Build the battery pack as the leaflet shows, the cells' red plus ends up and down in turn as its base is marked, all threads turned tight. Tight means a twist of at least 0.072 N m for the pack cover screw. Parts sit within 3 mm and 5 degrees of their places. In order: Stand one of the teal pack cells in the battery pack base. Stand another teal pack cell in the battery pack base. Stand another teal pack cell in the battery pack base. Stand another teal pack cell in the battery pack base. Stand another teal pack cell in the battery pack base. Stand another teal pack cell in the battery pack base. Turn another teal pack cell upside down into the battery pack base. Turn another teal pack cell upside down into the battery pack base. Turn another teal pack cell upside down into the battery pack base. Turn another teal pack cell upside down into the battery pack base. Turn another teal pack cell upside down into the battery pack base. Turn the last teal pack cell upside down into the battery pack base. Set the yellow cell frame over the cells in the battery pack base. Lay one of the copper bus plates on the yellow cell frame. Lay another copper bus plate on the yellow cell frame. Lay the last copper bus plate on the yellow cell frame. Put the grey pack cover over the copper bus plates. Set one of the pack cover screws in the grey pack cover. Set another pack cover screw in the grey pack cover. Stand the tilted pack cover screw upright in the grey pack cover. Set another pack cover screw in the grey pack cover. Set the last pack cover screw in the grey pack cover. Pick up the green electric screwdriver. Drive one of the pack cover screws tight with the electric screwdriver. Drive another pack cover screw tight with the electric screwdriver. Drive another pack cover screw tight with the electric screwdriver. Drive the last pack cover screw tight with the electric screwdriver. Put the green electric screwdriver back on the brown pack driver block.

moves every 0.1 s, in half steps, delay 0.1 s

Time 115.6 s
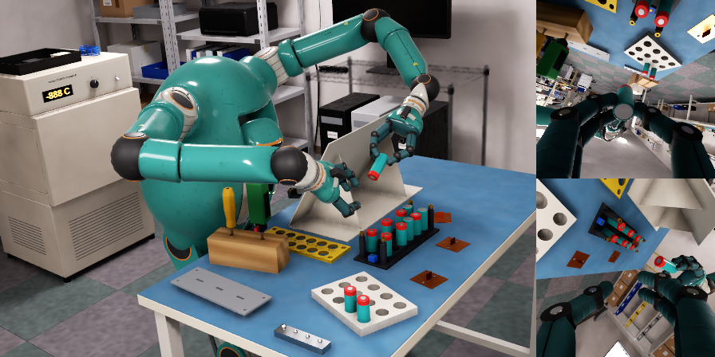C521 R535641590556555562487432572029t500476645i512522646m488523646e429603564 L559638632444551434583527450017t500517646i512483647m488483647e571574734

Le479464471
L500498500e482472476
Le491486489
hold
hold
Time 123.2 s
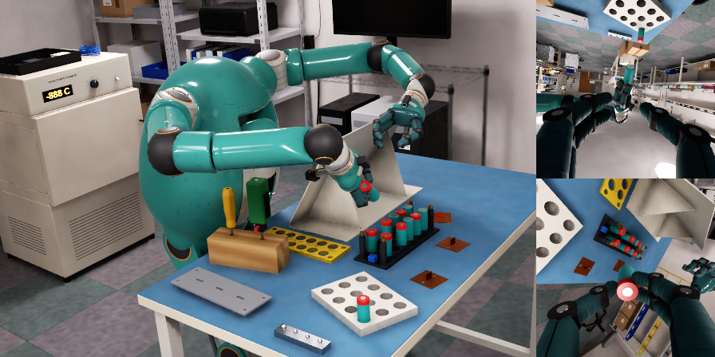C521 R543633587541559569493426567016t500483645i512515646m488517646e446603565 L562623626452523415588507452033t500526646i512476647m488475647e577604748

R516468532530500482500 L495462480466502515500
R516468532530500482500 L496468484474502511500
R516468532533500480500 L497478489481502507500
R516468532533500480500 L498488493490502505500
R516468532530500482500 L499498498
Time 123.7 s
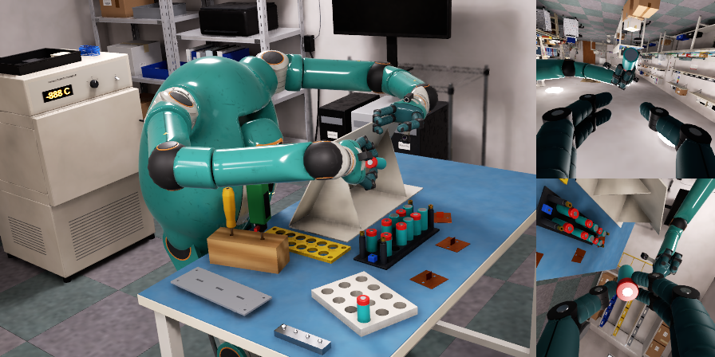C521 R547623596549528583479412543016t500483645i512515646m488517646e446611565 L561615622449500414586505449033t500526646i512476647m488475647e576616745

R518468532530500482500
R516470530530500482500
R514476525525500486500
R510482517517500490500
R504490507
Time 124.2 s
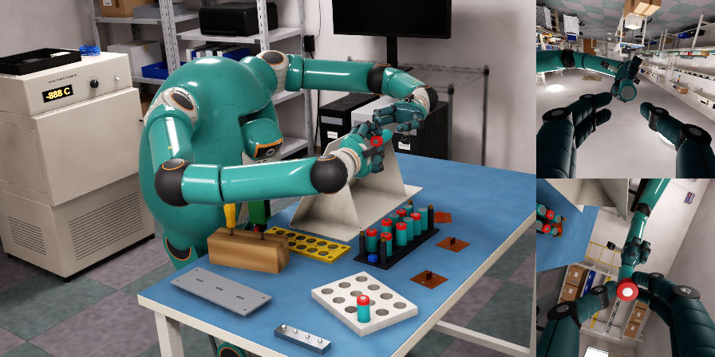C521 R551616603550503586467408522016t500483645i512515646m488517646e448618566 L561615622449500414586505449033t500526646i512476647m488475647e576616745

R499498502502500499500
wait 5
L502500501
hold
hold
hold
L496504491498500501500t500497499i500502499m500503499
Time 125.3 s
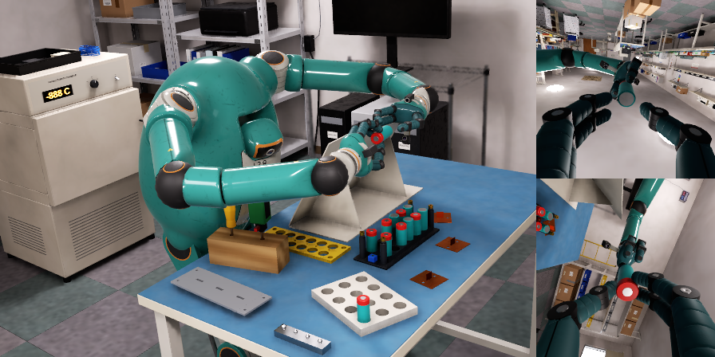C521 R551615603550500586466408520016t500483645i512515646m488517646e448619566 L562615622449500414586505449033t500526646i512476647m488475647e576616745

L493506481496502501500t500493498i500505498m500506498
L492506479t500498499i500502499m500502499
L491500481499502502500t500501501i500500501
L489500482m500498501
L489500482500500500500m500499501
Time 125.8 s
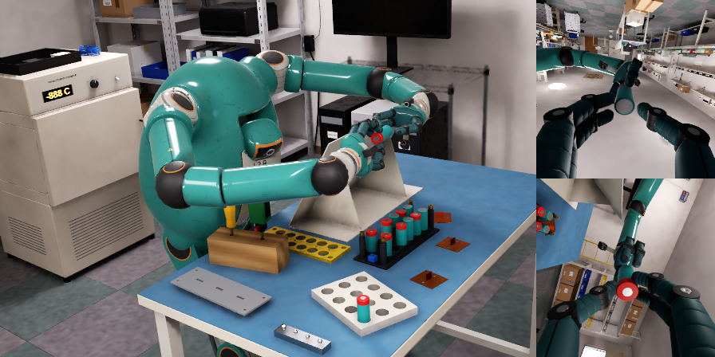C521 R551615603550500586466408520016t500483645i512515646m488517646e448619566 L560615617448498415585506448028t500523645i512478646m488478646e576618741

hold
hold
L500500500
Lt500494500i500506500m500505500
hold
Rm500486494 Lt500494500i500506500m500505500
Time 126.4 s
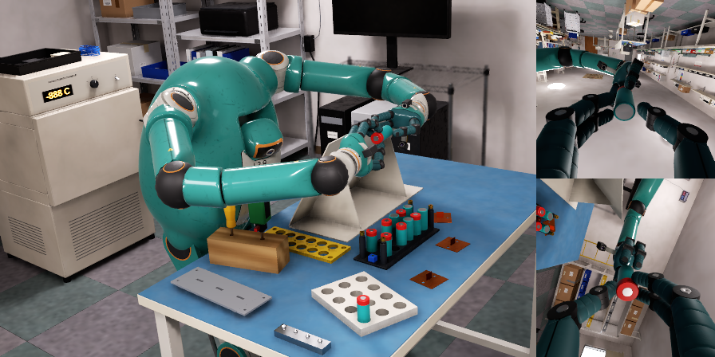C521 R551615603550500586466408520016t500483645i512515646m488517646e448619566 L559615615448498415585505448024t500521646i512480647m488480647e576618739

Lt500494500i500506500m500505500
Lt500498499i500502499m500501499
Lt500492497i500506498m500505498
Lt500486493i500511495m500510496
Lt500481491i500514494m500513495
Rt500508497i500494498m500493497 Lt500482492
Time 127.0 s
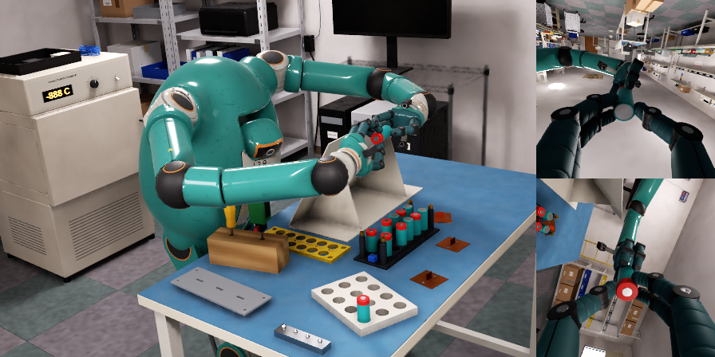C521 R551615603550500586466408520016t500483645i512515646m488517646e448619566 L558615615448498415585505448017t500517645i512484647m488483646e576618739

Rt500501500i500500501m500499500 Lt500483493i500514495
Rt500499500i500502500m500501500
Rt500498500i500503500m500503500 Lm500513496
Rt500497500i500504500m500504500
Ri500503500m500503500
Rm500501500
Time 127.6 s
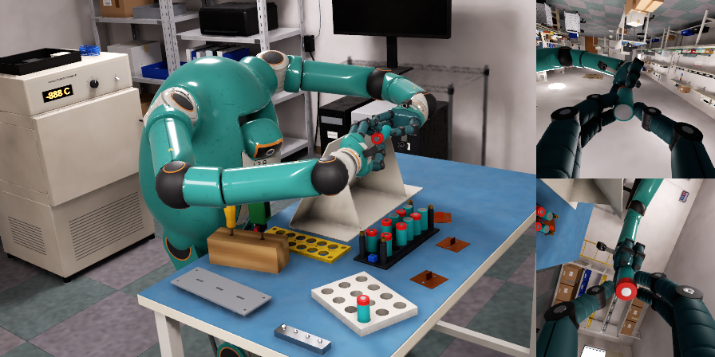C521 R551615603550500586466408520024t500479645i512519647m488521646e448619566 L559615615448498415585505448016t500517645i512484647m488483646e576618739

hold
R496502493498500499500 L505500510
R488506476495500503500 L514502525502500499500
R483516464488500507500i500502500 L516510530508502494500
R486528463478500512500t500499500m500501500 L514520525518502487500
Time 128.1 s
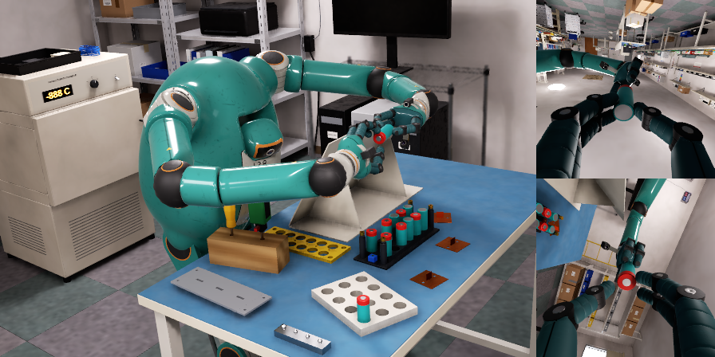C521 R549617599550505586468409525026t500478645i512520646m488521646e447618566 L561617619448501415585505448016t500517645i512484647m488483646e576617742

R488536463472500517500 L508526515526502481500e506432508
R488538463470500518500t500499500i500501500 L504528509529504479500
R488538461467500520500t500499500 L502530507531504480500
R490540462467500520500 L503534505531502478500
R490538464469500520500 L503530505530502477500
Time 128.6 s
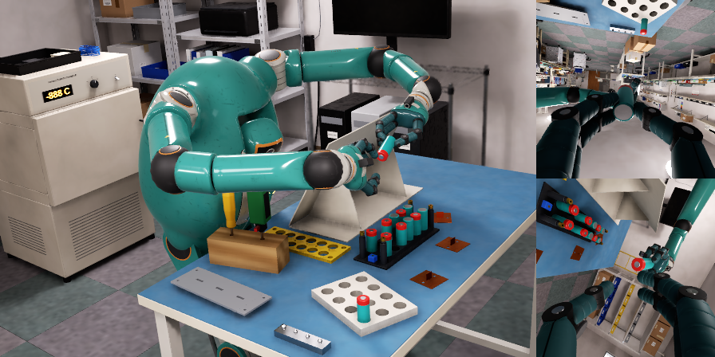C521 R546628588547537580482415550028t500477645i512522647m488522646e447609565 L562626622449534421584503447016t500517645i512484647m488483646e577599741

R488540463469500520500 L501530504531504480500
R491530472475500514500 L501522504523502484500
R495514488488500507500 L501510502511500491500
R499504498
hold
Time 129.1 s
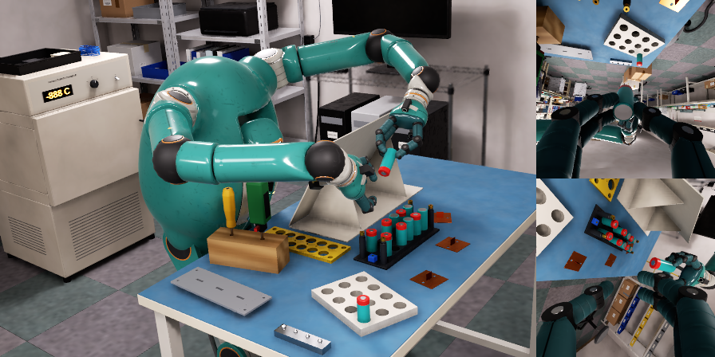C521 R544635582542555572491423564028t500477645i512522647m488522646e449606565 L563631624453552429584502446016t500517645i512484647m488483647e576591738

hold
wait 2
Le495480494
L498498499e493462490
Le491456489
L500502500e489460486
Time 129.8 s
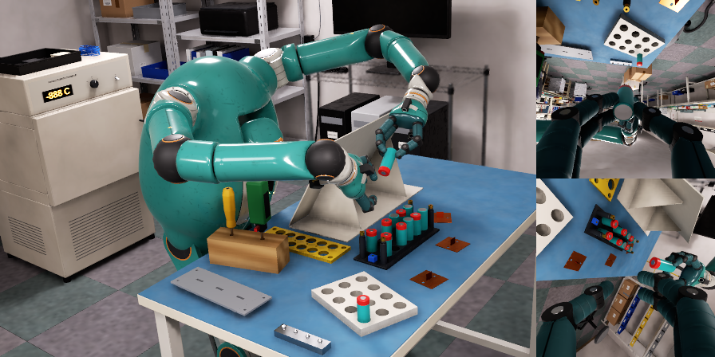C521 R544634582542555572491423564028t500477645i512522647m488522646e449605565 L562631623453552429584502446016t500517645i512484647m488483647e575586737

Le487460486
Le486460483
Le486464483
Le486468485
L500498500
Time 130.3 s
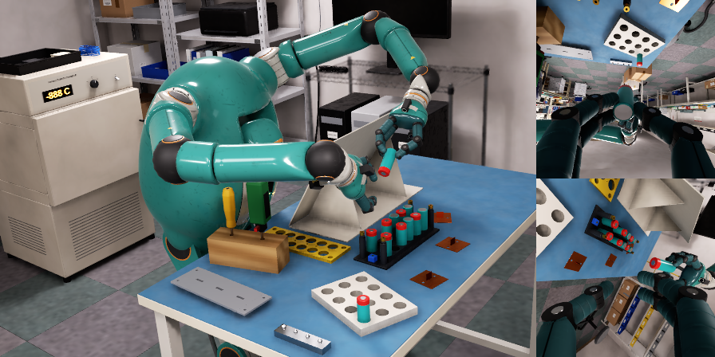C521 R544635582542555572491423564028t500477645i512522647m488522646e449606565 L562631623453552429584502446016t500517645i512484647m488483647e571576733

hold
hold
hold
hold
R496516484486500506500 L499504502506502495500t500484494m500514495
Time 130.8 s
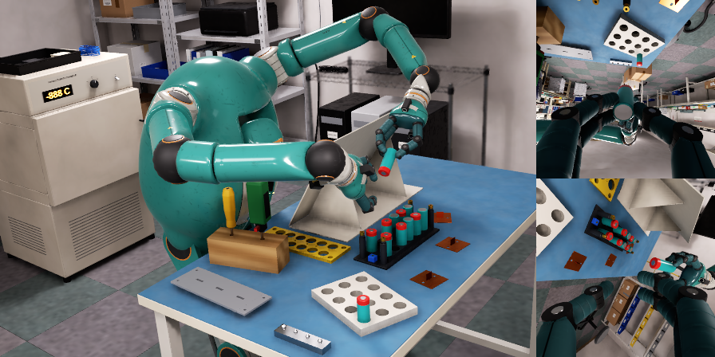C521 R544635582542555572491423564028t500477645i512522647m488522646e449606565 L563631623453552429584502446016t500517645i512484647m488483647e570574732

R492534471473500515500 L499512502513502491500
R490538464470500518500 L499514502515502490500
R490540464469500520500 L499516502515502490500
R490540464467500520500 L499522502521502485500
R489540466468500518500 L501528504526502481500
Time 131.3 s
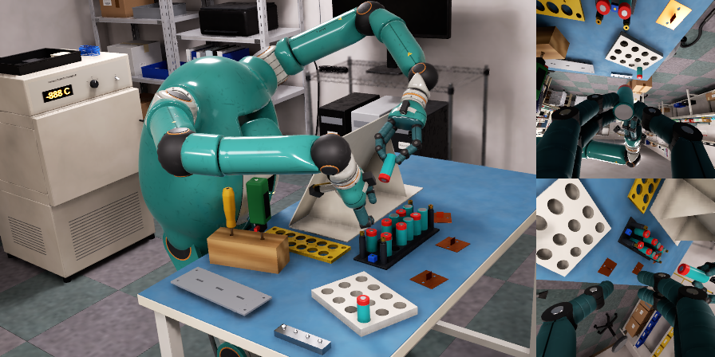C521 R541644574533576556501441580028t500477645i512522647m488522646e451602566 L563635624456564437583502444016t500517645i512484647m488483646e568569728

R490540464468500518500 L501530504530502477500
R490542464467500520500 L499532502531502478500
R489542466467500520500 L499532502531502478500
R491542466468500518500 L499532504531504480500
R491542466470500518500 L499532504529504479500e470498452
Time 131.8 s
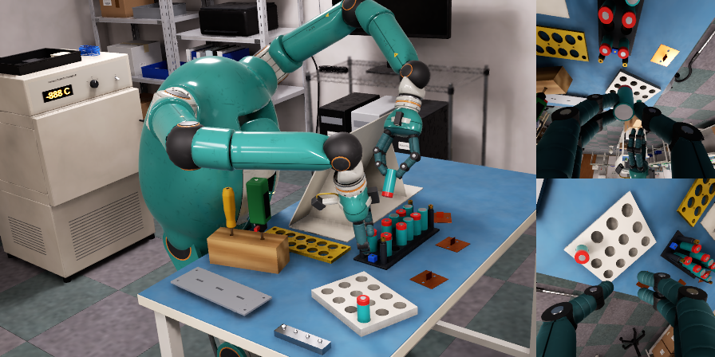C521 R538657562516595527509471595028t500477645i512522647m488522646e457599567 L563645626471588462582501442016t500517645i512484647m488483646e556561711

R491544466469500520500 L499534504530502477500e479508458
R491552466468500518500 L499534504531502478500e477514456
R491560468470500516500 L499534502531502480500e477520452
R494558477480500511500 L498536501529502479500e475524449
R495550488490500507500 L497542503529502479500e477530452
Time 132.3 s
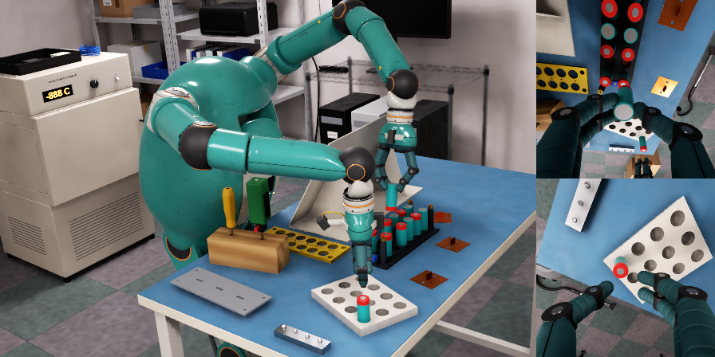C521 R535672553501600502511498599028t500477645i512522647m488522646e463602569 L563656628490599489581502441016t500517645i512484647m488483646e550565698

R499526496 L499538502522502483500e485530464
L499538502514502489500e495532476
L502522501
L500504500502500499500
hold
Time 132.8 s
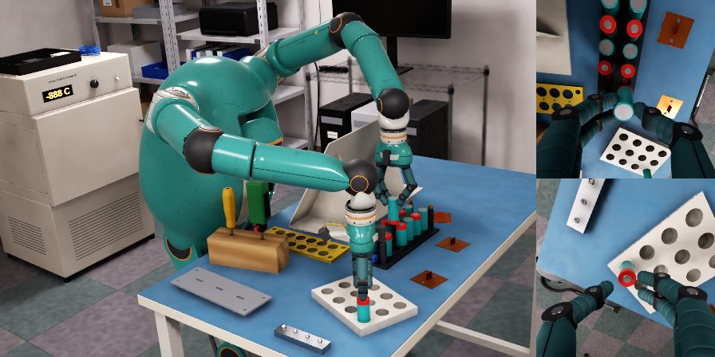C521 R535675553500600500511500599028t500477645i512522647m488522646e464603569 L564662628499600501580501440016t500517645i512484647m488483646e548571693

hold
R500510500 L502518501498500501500
R500520500 L502536501497500503500
R500526500 L502550501
R500522500 L501550498
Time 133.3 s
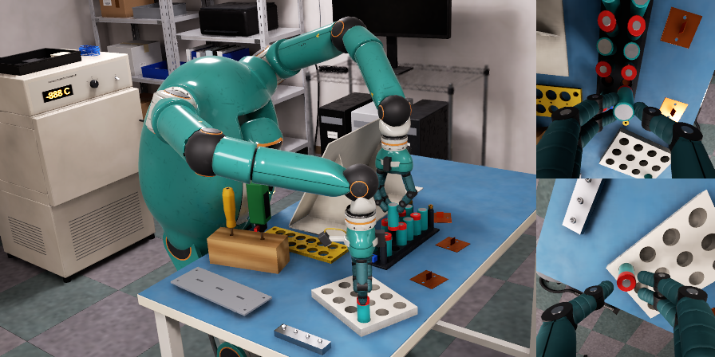C521 R535679553500600500511500599028t500477645i512522647m488522646e464605569 L564669628497600500580502440016t500517645i512484647m488483646e549575692

R498522499 L500550500
R498520499 L500544500
R500512500 L500530500
L500518500
L500512500
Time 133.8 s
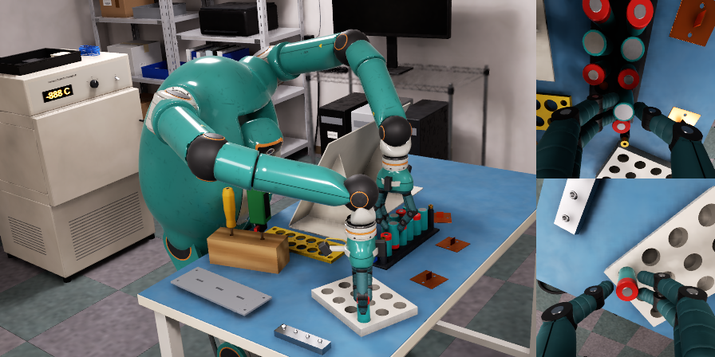C521 R535683553500600500511500599028t500477645i512522647m488522646e465607570 L564679628497600500580502440016t500517645i512484647m488483646e550582690

R499502502 L499512502
hold
L500502500
hold
hold
Rt500504500i500496500m500496500 L500506500
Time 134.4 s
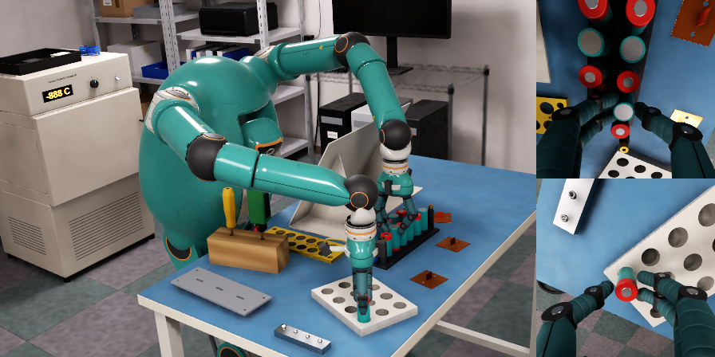C521 R535684553500600500511500599028t500477645i512522647m488522646e465607570 L564681628497600500580502440016t500517645i512484647m488483646e550583690

Rt500505500i500495500 L500512500t500488495i500510496m500510496
Rt500505500i500495500m500495500 L500510500t500496499i500503499m500504499
Rt500505500i500495500m500495500 Lt500501500i500499500m500499500
Rt500500499i500495500m500495500 Lt500502500i500498500m500498500
Rt500503499i500498499m500498499 Lt500503500i500497500m500497500
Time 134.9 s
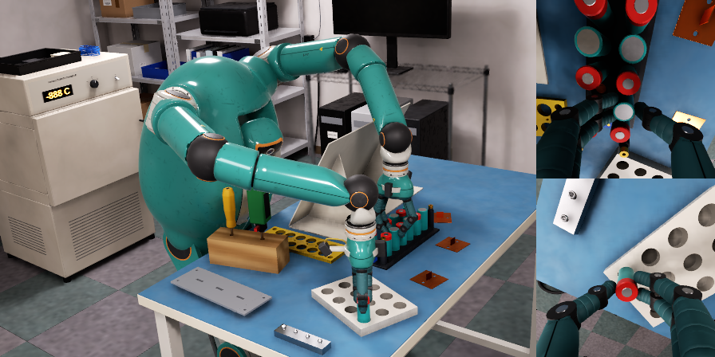C521 R535683553500600500511500599020t500481646i512517647m488518647e465607570 L564683628497600500580502440018t500518646i512483647m488482647e550584689

Rt500510496i500494497m500494497 Lt500504500i500496500m500496500
Rt500517494i500490496m500490496
Rt500518493i500488496m500488496
Ri500488496m500487496 L500496500
Rm500487495 L500478500
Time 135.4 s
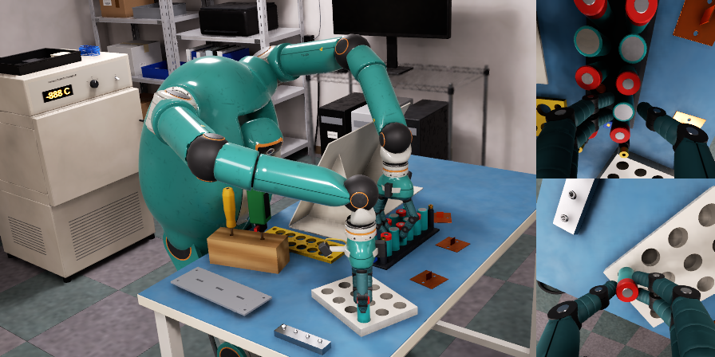C521 R535684553500600500511500599016t500483645i512516646m488517646e465607570 L564683628497600500580502440027t500523646i512479647m488478647e550584689

L498458499499500502500t500503500i500497500m500498500
L496436499491500508500
R500496500 L495426496485498516500m500498500
R502478501 L493436494479496523500
R502456501 L493454494476496526500
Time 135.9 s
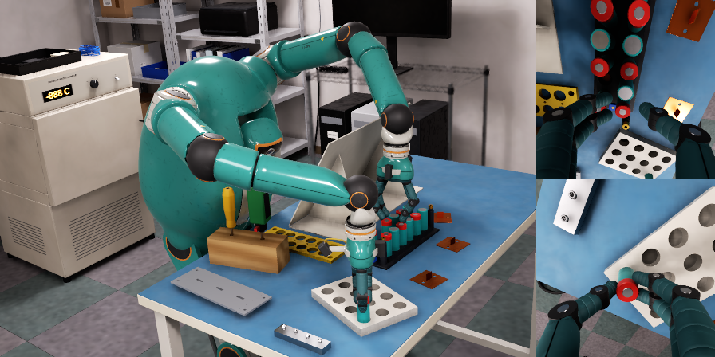C521 R535683553500600500511500599016t500483645i512516646m488517646e465607569 L562668627489599492580504441033t500526646i512476647m488476647e555575698

R499428502502500499500 L493460494475496528500
R499408504506500495500 L491462495475498528500
R499408516512500489500 L492464493474498526500
R498420527520500483500 L492466493474496526500
R499438531525500478500e457478490 L492464493475496528500
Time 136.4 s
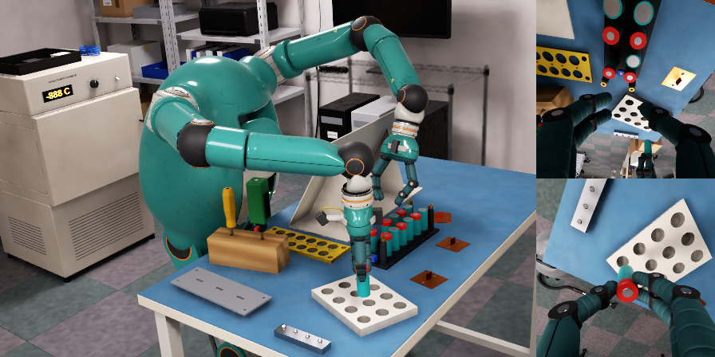C521 R535662556506600507511493599016t500483645i512516646m488517646e458597567 L560657625466589468580510441033t500526646i512476647m488476647e565578712

R499458533528500477500e455488489 L492464493475498528500
R500468535528500477500 L492466493474498526500e524526538
R500472535528500477500 L492466493474496526500
R500470535528500475500 L490462491476496526500
R498476535528500477500 L490470493475496528500
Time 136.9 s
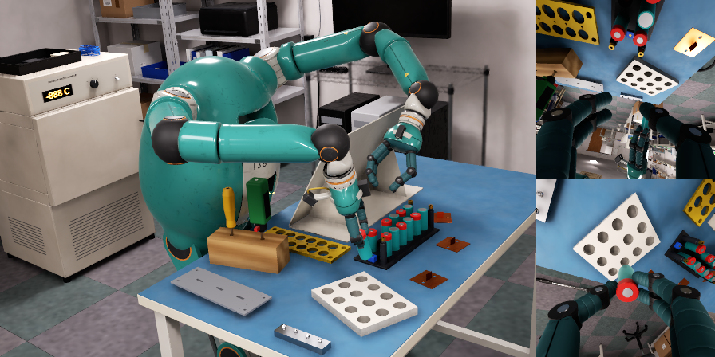C521 R536651566527591531507466594016t500483645i512516646m488517646e446596565 L557646622448568448579516441033t500526646i512476647m488476647e571585722

R498474535526500474500 L492466491473496528500
R498472535528500475500 L492464493474496526500
R498474535528500475500 L490466493476498526500
R500472535528500475500 L488466490473498528500
R499474537528500477500 L490466491473496528500
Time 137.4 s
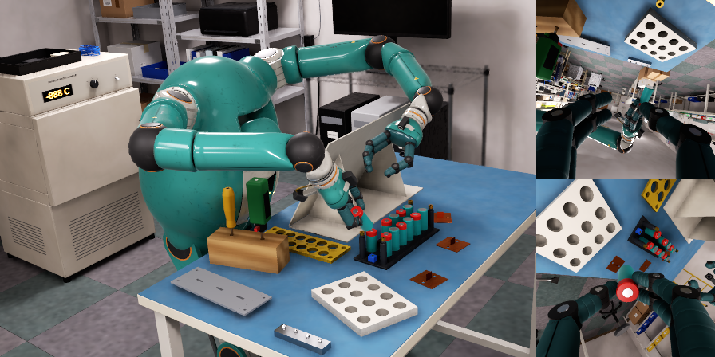C521 R536643576546572552496443582016t500483645i512516646m488517646e435599564 L554636620436539434576521439033t500526646i512476647m488476647e575598730

R499474537526500476500 L490466493476496526500
R499474537526500474500 L490466493476496526500
R500474535528500475500 L488468490476498526500
R500476535528500477500 L490476491479498521500
R500476535526500476500 L493482494485498514500
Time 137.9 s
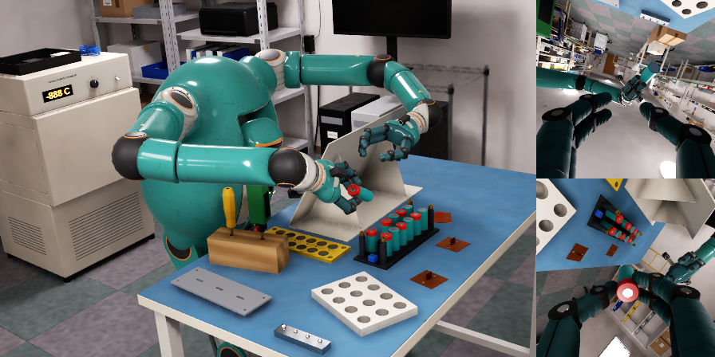C521 R536635587560545567482427566016t500483645i512516646m488517646e428604565 L551626617433507426572525436033t500526646i512476647m488476647e575611732

R499474537528500475500
R501474540528500475500
R501476538526500476500
R501478534526500476500 L500500500
R500482527520500481500
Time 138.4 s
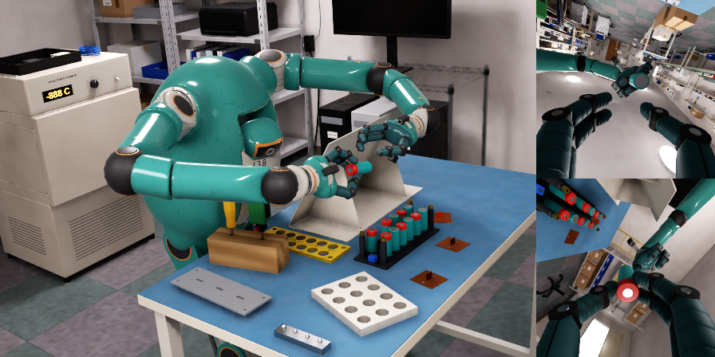C521 R536628597566513574464419546016t500483645i512516646m488517646e424613565 L550625617433500426572525435033t500526646i512476647m488476647e575613732

R500486521514500487500
R500492513509500492500
hold
hold
hold
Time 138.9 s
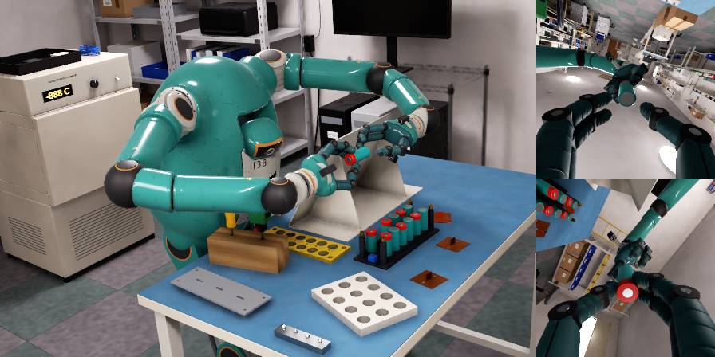C521 R536625601567500574457418539016t500483645i512516646m488517646e423617566 L550624617433500426572526435033t500526646i512476647m488476647e575613732

L495504490498502501500
L490506483495504503500t500498500i500501500m500501500
L485506479497504503500t500495498i500504499m500504499
L485502479t500499500i500501500m500501500
R500498500 L486498483t500499500i500501500m500501500
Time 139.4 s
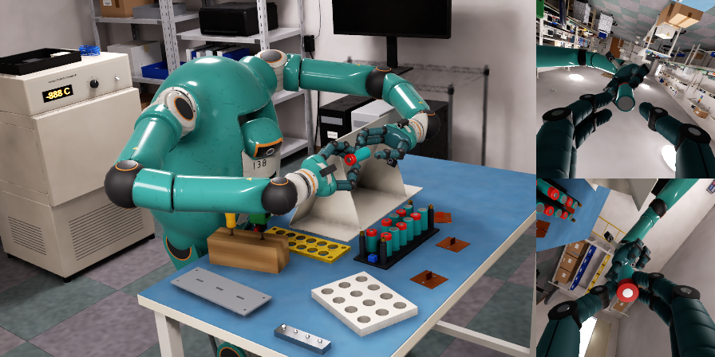C521 R536625601567500574457418539016t500483645i512516646m488517646e423617566 L548625614431498427570525433030t500524646i512477647m488477647e574615729

L487498486t500501500
L492500491
L497500497
hold
Lt500496500i500505500m500505500
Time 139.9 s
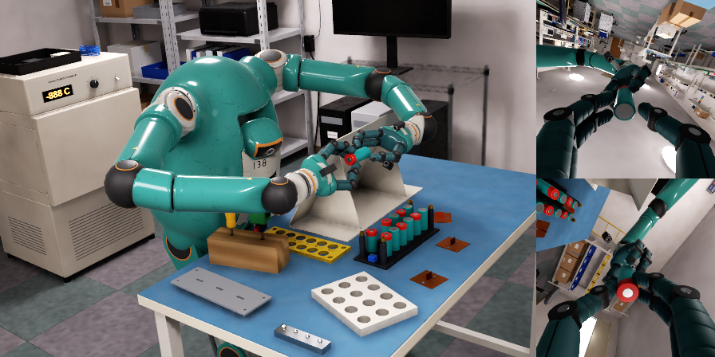C521 R536625601567500574457418539016t500483645i512516646m488517646e423617566 L546625610431498427570525433029t500524645i512478647m488477647e573616726

hold
Lt500496500i500505500m500505500
Lt500496500i500505500m500505500
Lt500501500i500505500m500505500
Lt500499500i500501500m500501500
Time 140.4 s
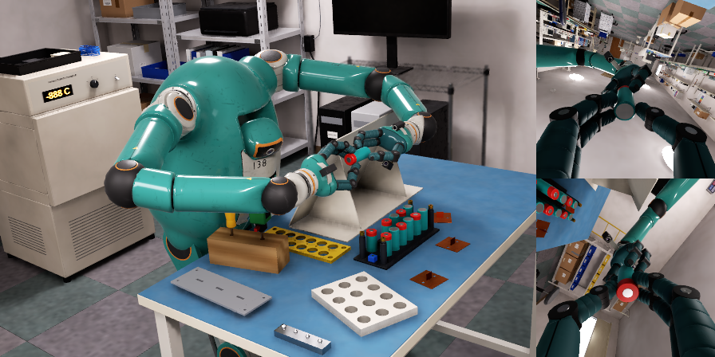C521 R536625601567500574457418539016t500483645i512516646m488517646e423617566 L546625610431498427570525433020t500520645i512483647m488483647e573616726

Lt500493498i500505498m500504498
Lt500485494i500509496m500508496
Lt500482493i500512495m500512495
Lt500484493i500512495
Rt500508497i500494498m500493498 Lt500484494i500513495m500512496
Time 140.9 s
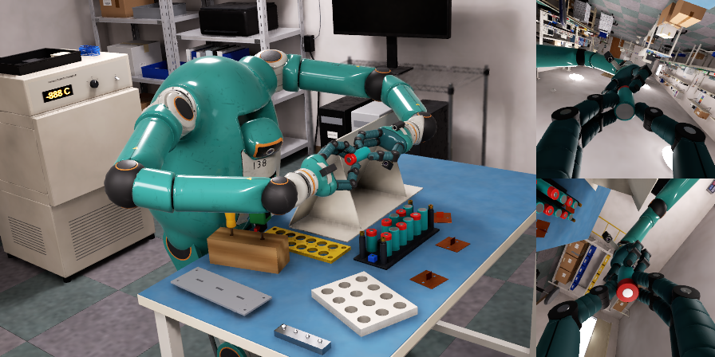C521 R536625601567500574457418539016t500483645i512516646m488517646e423617566 L546625610431498427570525433016t500518645i512484646m488485646e573616726

Rt500501500i500499500m500499500
Rt500499500i500502500m500502500
Rt500498500i500503500m500503500
Rt500497500i500504500m500504500
Rt500497500
L500500500
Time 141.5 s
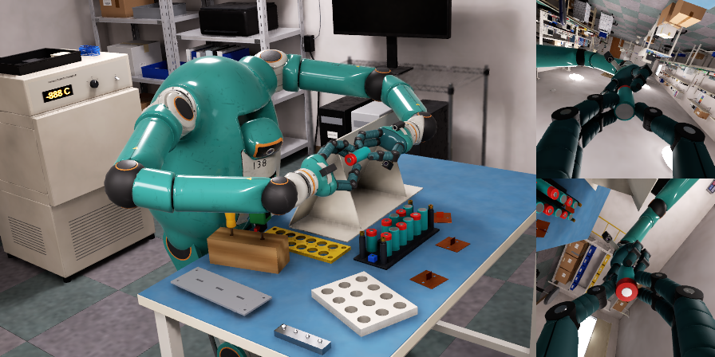C521 R536625601567500574457418539024t500479646i512519647m488521647e423617566 L546625611431498427570525433016t500518645i512484646m488485646e573616726

Ri500502500
Rt500499500
Rt500499500
R492500493498500501500t500499500i500501500 L506500508
R480498482494500505500 L519502520502500499500
R474494476488500511500 L525506530508498494500
R471492479480500519500 L519514528518498487500e513452527
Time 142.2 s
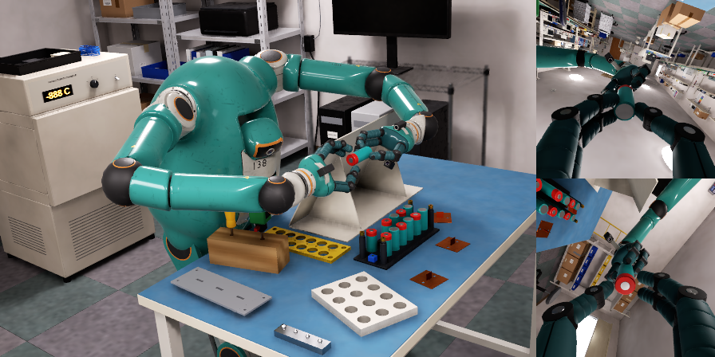C521 R534625599567502574458418540028t500477646i512522647m488522647e422614566 L548626612431499427570526433016t500518645i512484646m488485646e574615728

R472488483474500526500 L514520525526498481500e511436520
R473488484471498527500 L509522519529496479500e506432514
R473488484471498527500 L506522516530496477500
R473492486472500525500 L504524516530498477500
R473488486472500525500 L504522516530498477500
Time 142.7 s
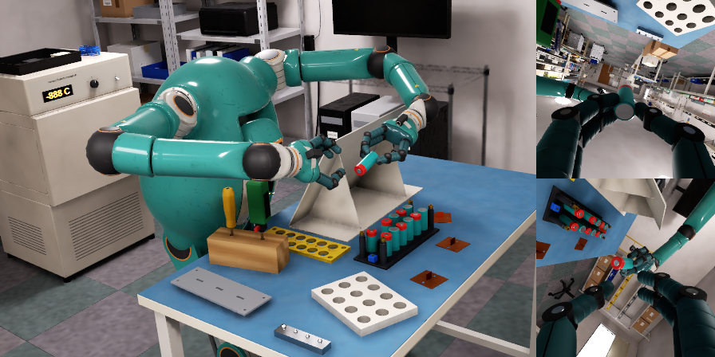C521 R527623594563534570476423559028t500477646i512522647m488522647e417598567 L551632619436527428577527442016t500518645i512484646m488485646e576600733

R475488486471500527500 L504522516530496477500
R481492488477500520500 L503518511522498483500
R491496495489500509500 L501510504511498491500
hold
L500498500
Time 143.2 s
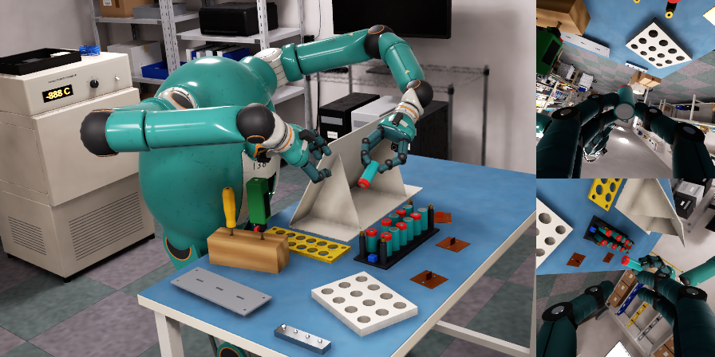C521 R521621590554558560489434574028t500477646i512522647m488522647e416590568 L552638622444551435582526449016t500518645i512484646m488485646e574586731

hold
hold
hold
Le494482492
Le489468486
Le486464483
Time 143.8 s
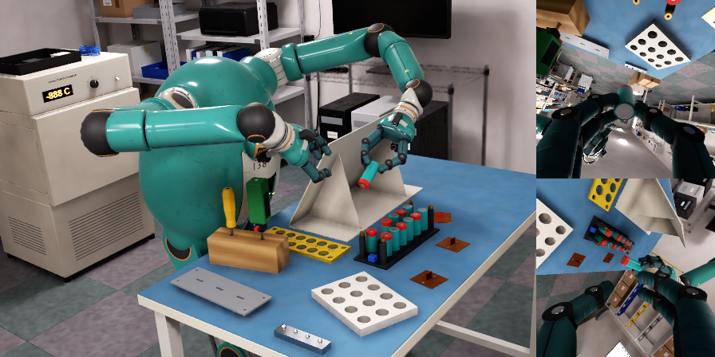C521 R521621590554558560489434574028t500477646i512522647m488522647e416590568 L552638622444551435582526449016t500518645i512484646m488485646e573584730

L500500500e485464481
Le485464481
Le483468478
Le485472481
hold
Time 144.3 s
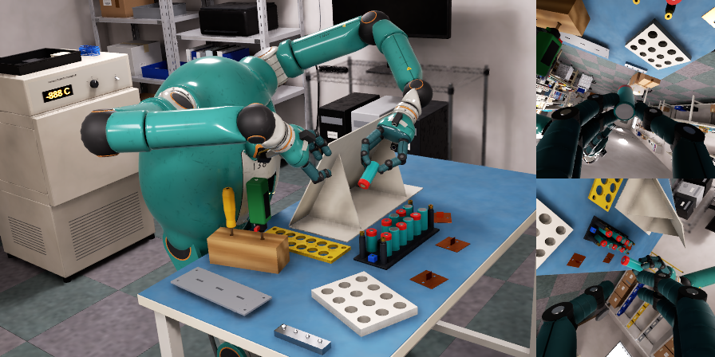C521 R521622590554558560489434574028t500477646i512522647m488522647e416590568 L552638622444551435582526450016t500518645i512484646m488485646e569575726

hold
hold
hold
hold
R490496493488500511500 L501504502506500495500
